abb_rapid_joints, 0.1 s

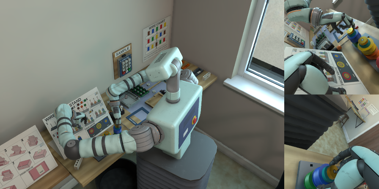R joints 63 35 -67 94 126 -85 -44, 373 -19 115, 0 0 -100, -64 77 0, 29, tips 12 12 104, 14 69 105, 5 37 62. L joints 68 53 -63 82 134 -77 -41, 509 148 176, 0 0 -100, 9 100 0, 22, tips 13 -15 105, 13 -63 105, 5 -37 62. Torso joints 288. Base. Camera -379 940 1441, 39 -63 -67, -85 -52 0
T_ROB_R: MoveAbsJ [63.4,35.4,-66.6,94.2,125.5,-84.6,-43.8], vmax, fine, tool0;
T_ROB_R: g_MoveTo 28.8;
T_ROB_R: Set_thumb [12.5,11.5,104.5];
T_ROB_R: Set_index [14.1,69.2,105.3];
T_ROB_R: Set_middle [5.5,36.7,62.5];
T_ROB_L: MoveAbsJ [68.2,52.8,-63.3,81.8,134.3,-77.3,-40.6], vmax, fine, tool0;
T_ROB_L: g_MoveTo 21.6;
T_ROB_L: Set_thumb [13.2,-15.4,104.6];
T_ROB_L: Set_index [12.8,-62.6,105.4];
T_ROB_L: Set_middle [5.4,-36.6,62.1];
Set_torso [288.4];
Set_base [0.0,0.0,0.0];

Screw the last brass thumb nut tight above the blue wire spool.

T_ROB_R: MoveAbsJ [63.9,33.8,-66.8,92.8,125.1,-84.3,-43.4], vmax, fine, tool0;
T_ROB_R: g_MoveTo 29.4;
T_ROB_R: Set_thumb [12.5,11.4,104.4];
T_ROB_R: Set_index [12.1,70.2,105.3];
T_ROB_R: Set_middle [4.7,36.2,62.3];
T_ROB_L: MoveAbsJ [68.2,52.8,-63.4,81.7,134.3,-77.3,-40.6], vmax, fine, tool0;
T_ROB_L: Set_thumb [13.1,-15.5,104.6];
T_ROB_L: Set_index [13.1,-62.7,105.4];
T_ROB_L: Set_middle [5.4,-36.7,62.3];
Set_base [0.1,0.0,0.0];
